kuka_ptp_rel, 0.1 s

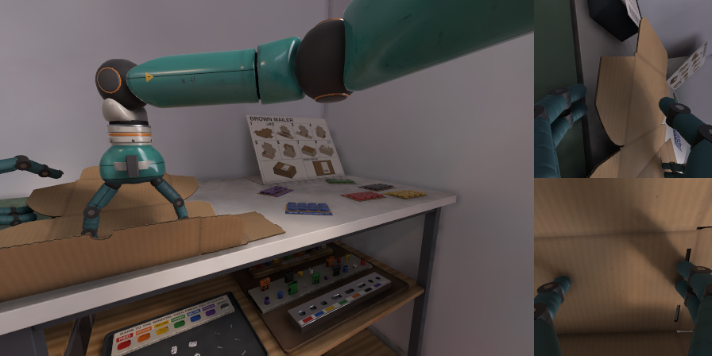R joints 109 34 -74 69 -94 87 -32, 590 -29 798, 0 0 -100, 0 -100 0, 118, tips 0 -68 146, 12 67 147, -12 68 146. L joints 83 52 -51 59 -51 33 -96, 765 145 847, 58 -73 -37, -22 -57 79, 81, tips 0 50 146, 12 -48 147, -12 -48 147. Torso joints 375. Base. Camera 173 -44 954, 86 -47 -18, -48 -88 0

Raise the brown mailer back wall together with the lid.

R: GRIP(116.9)
R: SET_thumb({thumb_x 0.0, thumb_y -0.9, thumb_z -0.5})
R: SET_index({index_x 0.0, index_y 2.1, index_z 0.2})
R: SET_middle({middle_x 0.0, middle_y 2.0, middle_z 0.2})
L: PTP_REL {A1 1.45, A2 -2.46, A3 -0.19, A4 -3.16, A5 -0.34, A6 0.37, A7 -0.51}
L: GRIP(80.5)
